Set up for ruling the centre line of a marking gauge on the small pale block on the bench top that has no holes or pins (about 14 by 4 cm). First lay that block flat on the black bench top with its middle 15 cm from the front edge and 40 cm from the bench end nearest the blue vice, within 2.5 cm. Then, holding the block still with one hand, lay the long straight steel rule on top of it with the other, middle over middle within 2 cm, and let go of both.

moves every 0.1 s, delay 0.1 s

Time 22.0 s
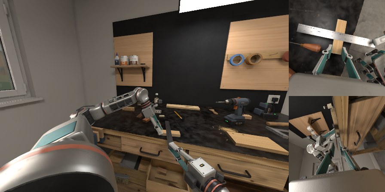C512 R537587352461500592499600500020e590597213 L527585391547588493485500401037e421555368

R504500492
R507500484
R510500476
R514498467
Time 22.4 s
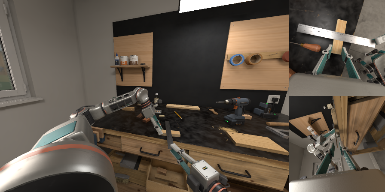C512 R539587349461500592500600500020e591598210 L527585391547588493485500401037e421555368

R516497462
R515496465
R511497473
R506499485
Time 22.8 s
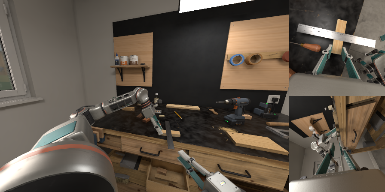C512 R544586337462500592500600500020e596602199 L527585391547588493485500401037e421555368

hold
hold
R500500500
hold
L500501500
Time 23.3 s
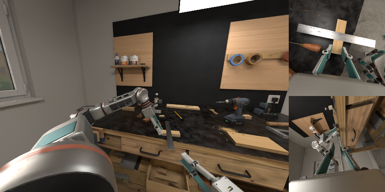C512 R545586334461500592499600500020e598602196 L527585391547588493485500401037e421555368

R500500500 L500497500
L500492500
L499482501
L497474502
L489472506500498500500
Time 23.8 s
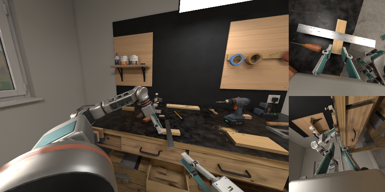C512 R545585334461500592500600500020e598602196 L527582391547588493485500401037e421554368

L479476510499497500500
L465483517499495500500
L455491522500493500500
L448496526500492500500e477521488
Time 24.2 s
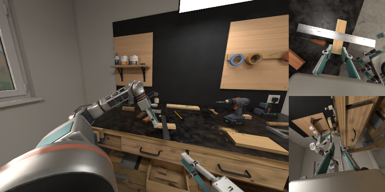C512 R545586334461500592499600500020e598602196 L518574395548588494489500401037e420555367

L444499527500491500500e477520486
L442500527500491501500
L442500528500491501500
L442501528500491501500
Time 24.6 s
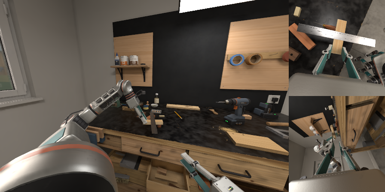C512 R545586334461500592500600500020e598602196 L500573404548588499499500400037e413562363

L442501528500491501500
L441501528500491501500
L441501528500491501500
L442500528500491500500
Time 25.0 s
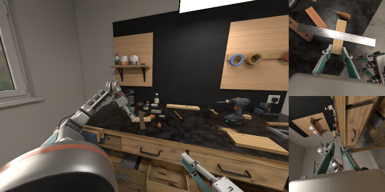C512 R545586334461500592499600500020e598602196 L479573414548588504510499400037e407567358

L442500528501491500500
L442500528501491501500
Re501500500 L442500528501491501500e488489491
L442500528500491501500e488485491
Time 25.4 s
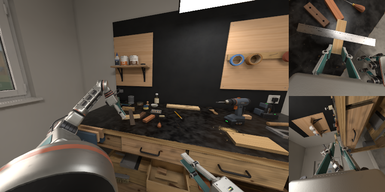C512 R545586334461500592499600500020e598602196 L462574422548587509519499402037e403567355

L443501528501491501500
L449504525501491501500
L457510521501493501500
L470518515500495501500
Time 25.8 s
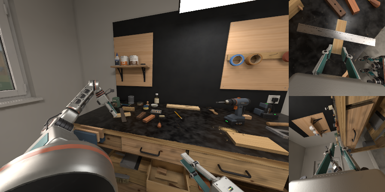C512 R545586334461500592499600500020e599601196 L440574432546588514530499405037e400562353

L481524510
L491526505501498500500
L497523502
L499516500
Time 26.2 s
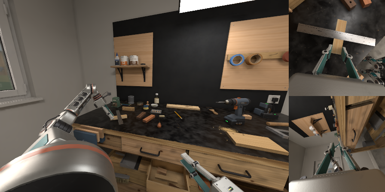C512 R545586334461500592499600500020e599601196 L434581436545588515533500406037e399564351

L500510500500500500500
hold
hold
hold
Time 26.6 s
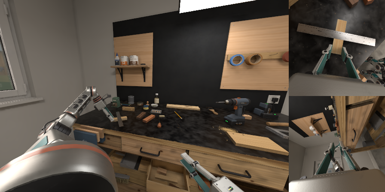C512 R545586334461500592499600500020e599601196 L434586436545588516534500406037e398567350

L500501500500500500525
hold
hold
L500500500500500500529
L499495499
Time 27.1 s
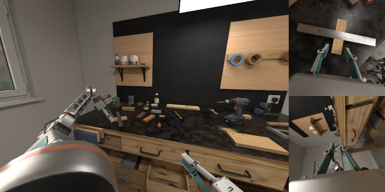C512 R545586334461500592499600500020e598601196 L434586436545588516534500406069e398567350

L497490499
L494482498
L490473497
L488463495
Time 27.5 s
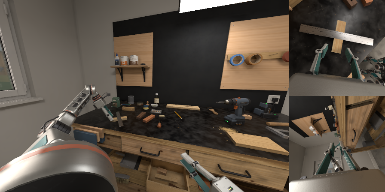C512 R545586334461500592499600500020e599601196 L432582435545588516534500406070e398565351

L487454495
L488449495
L489449496
L493458497
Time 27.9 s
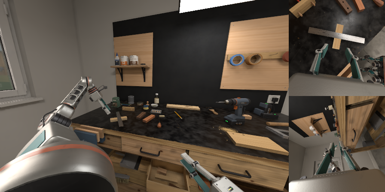C512 R545586334461500592499600500020e599601196 L428568434545588516534500406070e398556352

L496471498
L498485499
L499494500
hold
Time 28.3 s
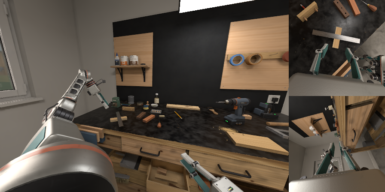C512 R545586334461500592499600500020e598601196 L426556433545588516534500406070e402549355

hold
L500500500
hold
hold
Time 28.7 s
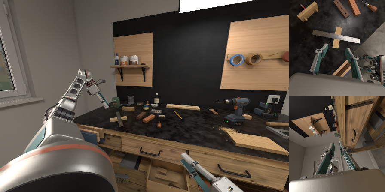C512 R545586334461500592499600500020e599601196 L426556433545588516534500406070e402549355

hold
hold
hold
hold
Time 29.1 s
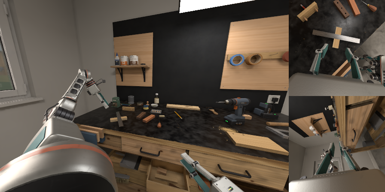C512 R545586334461500592499600500020e599601196 L426556433545588516534500406070e402549355

done
